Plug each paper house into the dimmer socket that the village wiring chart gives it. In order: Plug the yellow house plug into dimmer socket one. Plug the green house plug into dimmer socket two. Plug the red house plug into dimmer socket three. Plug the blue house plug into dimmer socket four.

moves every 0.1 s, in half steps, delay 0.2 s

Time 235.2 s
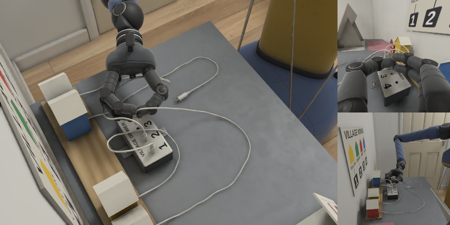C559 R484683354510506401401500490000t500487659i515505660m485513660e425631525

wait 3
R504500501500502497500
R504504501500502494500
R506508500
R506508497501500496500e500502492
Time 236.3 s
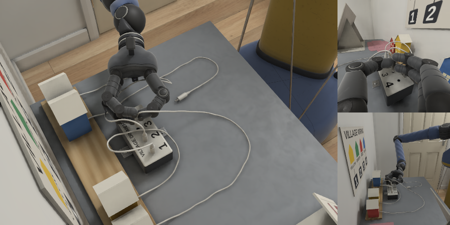C559 R485686353509506401400504491000t500487659i515505660m485513660e425633523

R503504500
R503506500
R503506503
R503506503
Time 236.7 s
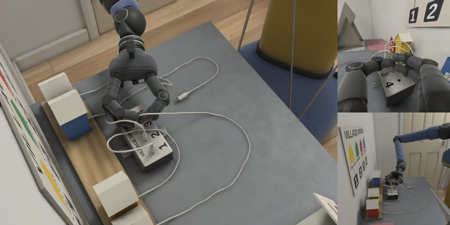C559 R485687352509506401400504491000t500487659i515505660m485513660e425633522

hold
hold
hold
R501508501
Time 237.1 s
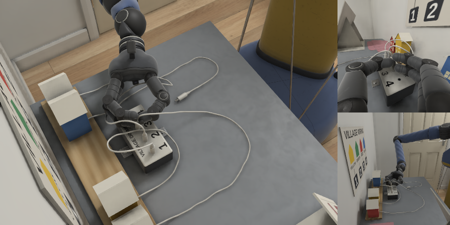C559 R485687352509506401400503491000t500487659i515505660m485513660e425633522

R501512501
R501514501500500500500
R501512501
R503510503
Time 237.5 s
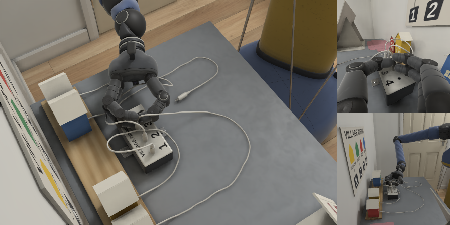C559 R485688352509506401400504491000t500487659i515505660m485513660e425634522

R503512503
hold
hold
R501504501
R501500501
